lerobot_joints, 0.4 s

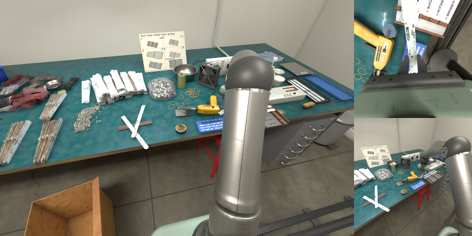R joints 17 35 -13 84 8 63 37, 562 -250 108, -1 0 -100, -93 -38 1, 20. Torso joints 376. Base. Camera 13 134 641, 70 -14 -70, -20 -98 0
{"j1.pos": 16.9, "j2.pos": 34.9, "j3.pos": -12.9, "j4.pos": 83.9, "j5.pos": 8.0, "j6.pos": 62.6, "j7.pos": 36.7, "grip.pos": 18, "t1.pos": 375.6, "forward.pos": 0.0, "left.pos": 0.0, "turn_left.pos": 0.0}

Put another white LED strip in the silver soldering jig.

{"j1.pos": 24.8, "j2.pos": 43.7, "j3.pos": -16.9, "j4.pos": 72.0, "j5.pos": 12.3, "j6.pos": 66.1, "j7.pos": 43.0, "grip.pos": 0, "t1.pos": 375.6, "forward.pos": 0.0, "left.pos": 0.0, "turn_left.pos": 0.0}
